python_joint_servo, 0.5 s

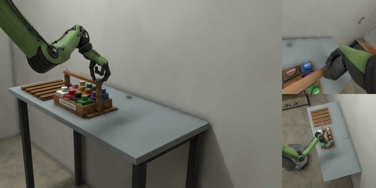R joints 9 33 97 -99 84, 461 -446 181, 6 6 -100, 8 -100 -6, 27, tips 15 24 125, 24 65 125, 6 66 124, -10 40 61. Torso joints 923. Base. Camera -808 -908 557, 93 19 -32, 21 -98 4
arm.servo_j([0.160, 0.583, 1.689, -1.725, 1.459])
arm.gripper.move(0.027)
arm.move_thumb(0.015, 0.024, 0.125)
arm.move_index(0.024, 0.065, 0.125)
arm.move_middle(0.006, 0.066, 0.124)
arm.move_ring(-0.010, 0.040, 0.061)
torso.move(0.923)
base.move(0.000, 0.000, 0.000)

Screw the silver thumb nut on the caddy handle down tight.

arm.servo_j([0.032, 0.623, 1.794, -1.411, 0.707])
arm.gripper.move(0.017)
arm.move_thumb(0.015, 0.033, 0.124)
arm.move_index(0.024, 0.064, 0.125)
arm.move_middle(0.007, 0.065, 0.125)
arm.move_ring(-0.010, 0.040, 0.066)
